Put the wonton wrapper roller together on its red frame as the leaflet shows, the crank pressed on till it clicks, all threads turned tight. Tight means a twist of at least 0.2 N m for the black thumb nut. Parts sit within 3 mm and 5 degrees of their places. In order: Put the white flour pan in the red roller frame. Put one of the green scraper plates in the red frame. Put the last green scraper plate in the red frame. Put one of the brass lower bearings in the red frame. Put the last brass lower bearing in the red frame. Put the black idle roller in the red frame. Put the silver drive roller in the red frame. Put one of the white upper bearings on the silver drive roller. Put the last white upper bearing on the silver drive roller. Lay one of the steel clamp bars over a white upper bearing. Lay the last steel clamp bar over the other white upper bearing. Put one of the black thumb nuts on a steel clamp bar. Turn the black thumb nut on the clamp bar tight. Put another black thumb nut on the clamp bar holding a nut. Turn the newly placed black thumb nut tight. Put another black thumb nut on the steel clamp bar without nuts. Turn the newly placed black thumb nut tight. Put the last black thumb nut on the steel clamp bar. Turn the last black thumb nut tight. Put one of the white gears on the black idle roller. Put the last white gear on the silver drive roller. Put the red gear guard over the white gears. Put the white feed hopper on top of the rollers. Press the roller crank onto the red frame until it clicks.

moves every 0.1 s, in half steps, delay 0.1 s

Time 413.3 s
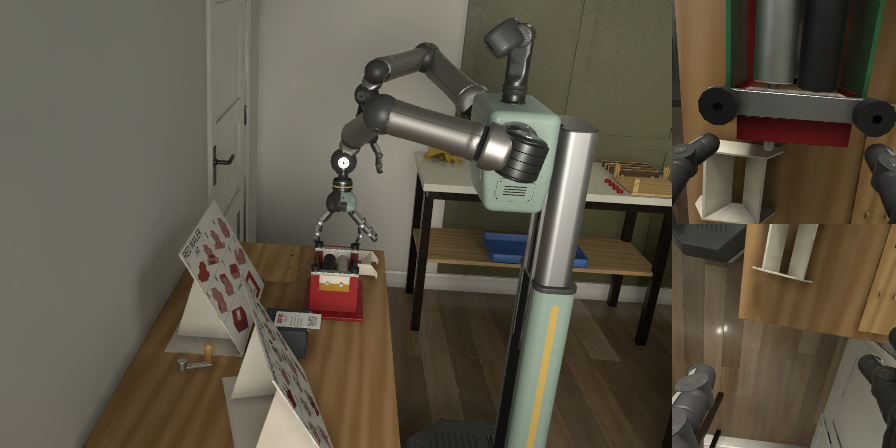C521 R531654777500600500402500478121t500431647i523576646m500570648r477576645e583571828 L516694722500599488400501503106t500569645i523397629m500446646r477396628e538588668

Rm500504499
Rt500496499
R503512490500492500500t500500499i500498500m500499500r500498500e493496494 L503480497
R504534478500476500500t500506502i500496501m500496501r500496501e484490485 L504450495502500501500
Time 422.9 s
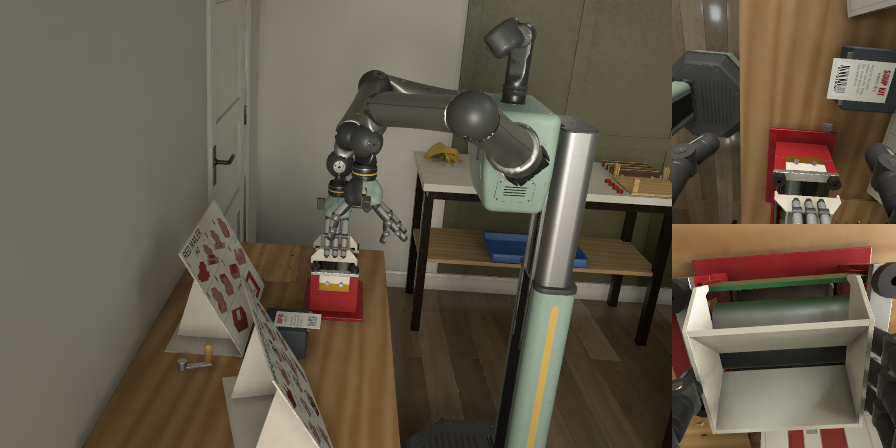C521 R513687694500600500497500400108t500435646i523561647m500561647r477561647e538586758 L525654628500600500400500503106t500569645i523398629m500446646r477396628e574568575

hold
hold
R506498500502500501500
R509498498
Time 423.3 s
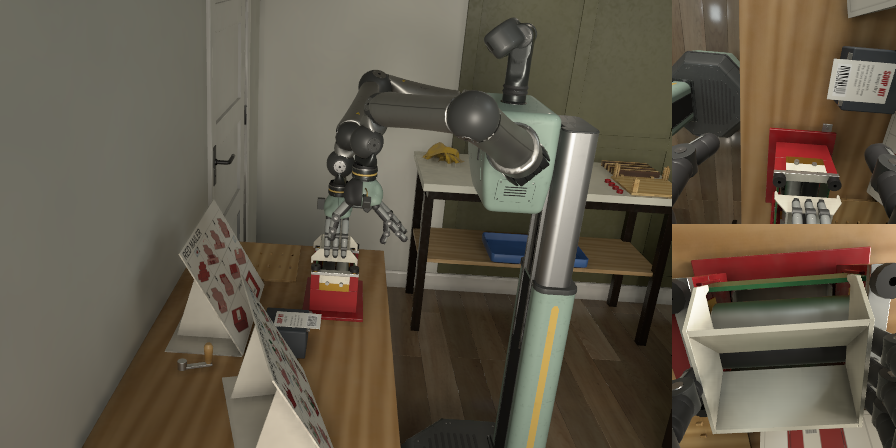C521 R513687693500600500497500400108t500435646i523561647m500561647r477561647e538586757 L525654628500600500400500503106t500569645i523398629m500446646r477396628e574568575

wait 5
R503498503
hold
R503498503
hold
hold
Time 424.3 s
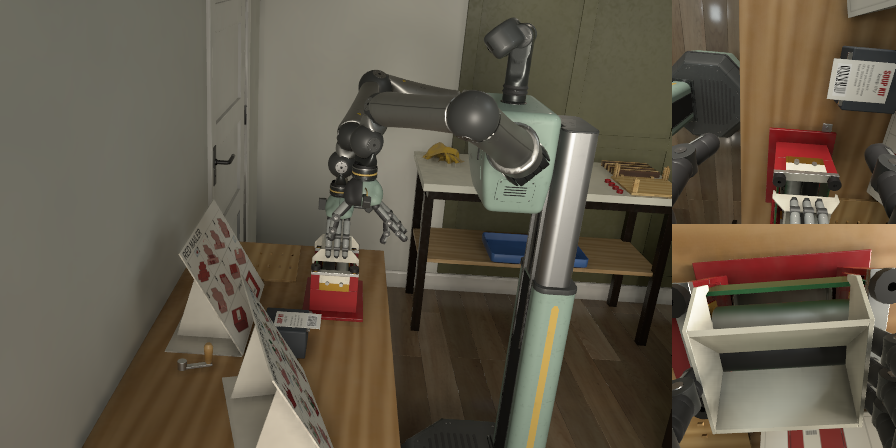C521 R514687693500600501497501400108t500435646i523561647m500561647r477561647e538586757 L525654628500600500400500503106t500569645i523398629m500446646r477396628e574568575

R503510503
R503522503
R502522501
R502516501
R504510501
